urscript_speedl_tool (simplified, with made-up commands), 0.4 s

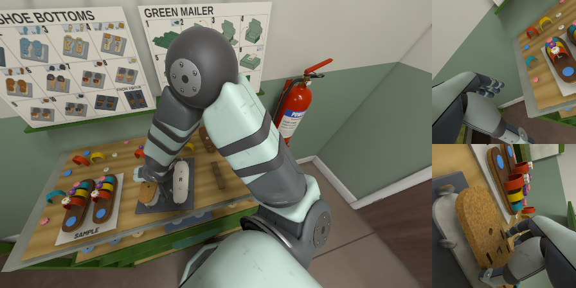R -250 506 265, -3 90 43, -100 -1 -5, 40, tips 13 4 105, 13 74 105, 6 38 53, -9 37 47. L -528 348 -16, 0 100 0, 66 0 -75, 81, tips 13 10 103, 18 -89 104, 3 -89 105, -11 -90 102. Base. Head -41 49. Camera 1453, 0 76 65, 100 0 0

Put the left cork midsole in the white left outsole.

right: speedl(in_tool([0.002, -0.004, 0.009, 0.01, 0.00, 0.02]), a=5)
right: rq_move(178)
right: set_thumb([0.000, 0.000, 0.000])
right: set_index([0.000, 0.000, 0.000])
right: set_middle([0.000, 0.000, 0.000])
right: set_ring([0.000, 0.000, 0.000])
left: speedl(in_tool([0.000, 0.000, 0.000, 0.00, 0.00, 0.00]), a=5)
left: rq_move(0)
left: set_thumb([0.000, 0.000, 0.000])
left: set_index([0.000, 0.000, 0.000])
left: set_middle([0.000, 0.000, 0.000])
left: set_ring([0.000, 0.000, 0.000])
set_base([0.000, 0.000, 0.000])
set_head([0.00, 0.00])
